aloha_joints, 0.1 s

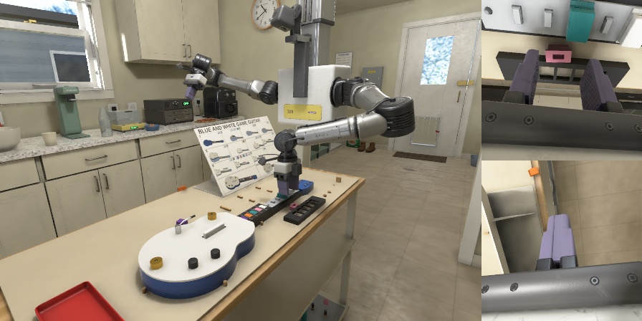R joints 135 72 -116 121 88 -76 -138, 479 -361 398, 52 2 -85, 10 -99 4, 0. L joints 79 43 -99 108 76 -81 158, 476 200 82, -1 7 -100, -100 -1 1, 49. Torso joints 398. Base. Camera 1206 703 436, -68 -69 -27, -71 71 -3
[1.375, 0.754, -1.726, 1.889, 1.322, -1.411, 2.753, 0.52, 2.358, 1.251, -2.021, 2.112, 1.531, -1.330, -2.402, 0.00, 0.398, 0.000, 0.000, 0.000]

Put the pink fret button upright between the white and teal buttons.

[1.372, 0.747, -1.725, 1.881, 1.319, -1.406, 2.822, 0.52, 2.357, 1.252, -2.021, 2.113, 1.531, -1.330, -2.402, 0.00, 0.399, 0.000, 0.000, 0.000]
